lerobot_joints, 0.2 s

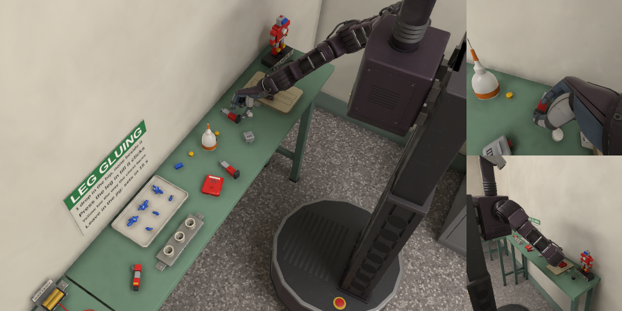R joints 32 36 -70 104 5 -52 99, 467 -26 41, 10 49 -87, 98 -20 0, 13, tips 13 21 104, 13 57 105, 5 37 63, -8 34 56, -18 33 50. Torso joints 731. Base. Camera 7 884 1228, 27 -51 -81, -88 -47 0
{"j1.pos": 31.7, "j2.pos": 36.0, "j3.pos": -70.2, "j4.pos": 104.3, "j5.pos": 5.0, "j6.pos": -51.6, "j7.pos": 99.3, "grip.pos": 16, "thumb_x.pos": 12.9, "thumb_y.pos": 21.3, "thumb_z.pos": 104.3, "index_x.pos": 12.7, "index_y.pos": 57.2, "index_z.pos": 105.3, "middle_x.pos": 5.3, "middle_y.pos": 36.6, "middle_z.pos": 62.7, "ring_x.pos": -8.1, "ring_y.pos": 33.8, "ring_z.pos": 55.8, "little_x.pos": -18.1, "little_y.pos": 32.9, "little_z.pos": 50.4, "t1.pos": 731.2, "forward.pos": 0.0, "left.pos": 0.0, "turn_left.pos": 0.0}

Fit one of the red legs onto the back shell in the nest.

{"j1.pos": 31.4, "j2.pos": 35.3, "j3.pos": -71.0, "j4.pos": 102.1, "j5.pos": 3.8, "j6.pos": -50.0, "j7.pos": 100.2, "grip.pos": 10, "thumb_x.pos": 12.9, "thumb_y.pos": 26.3, "thumb_z.pos": 103.3, "index_x.pos": 13.7, "index_y.pos": 52.2, "index_z.pos": 104.2, "middle_x.pos": 5.3, "middle_y.pos": 36.6, "middle_z.pos": 61.7, "ring_x.pos": -8.1, "ring_y.pos": 33.8, "ring_z.pos": 54.8, "little_x.pos": -18.1, "little_y.pos": 32.9, "little_z.pos": 49.4, "t1.pos": 731.2, "forward.pos": 0.0, "left.pos": 0.0, "turn_left.pos": 0.0}
